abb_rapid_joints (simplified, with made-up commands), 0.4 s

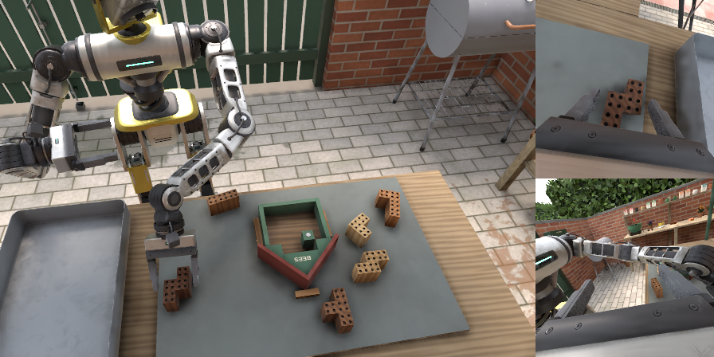R joints 24 29 0 119 -63 83 -40, 351 -102 283, -9 99 -7, 100 8 -2, 110. L joints 68 3 -70 59 -147 64 47, 659 -20 75, 65 -12 -75, -17 -98 0, 83. Torso joints 420. Base. Camera 1074 68 916, -61 20 -77, 29 96 2
T_ROB_R: MoveAbsJ [23.8,29.3,0.1,119.0,-62.6,82.6,-39.5], v10, fine, tool0;
T_ROB_R: g_MoveTo 110.0;
T_ROB_L: MoveAbsJ [68.5,2.6,-69.8,58.7,-147.0,63.8,47.1], v10, fine, tool0;
T_ROB_L: g_MoveTo 83.0;
Set_torso [420.3];
Set_base [0.0,0.0,0.0];

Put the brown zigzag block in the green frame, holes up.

T_ROB_L: g_MoveTo 43.0;
